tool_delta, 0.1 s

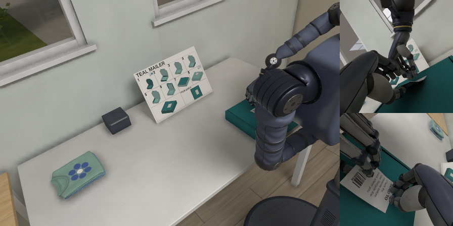R 331 814 983, 1 100 0, -84 1 -54, 3, tips 15 37 125, 21 56 125, 4 56 125, -12 56 122, -27 59 110. L 384 797 909, -56 57 60, 40 82 -41, 25, tips 15 -27 124, 21 -67 126, 4 -67 125, -12 -68 122, -27 -70 109. Base. Camera 902, -9 63 77, 99 14 0

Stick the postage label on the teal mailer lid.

R520499498500500500501t500500500i500500500m500500500r500500500l500500500 L500503502500500500501t500501500i500500500m500500500r500500500l499500500
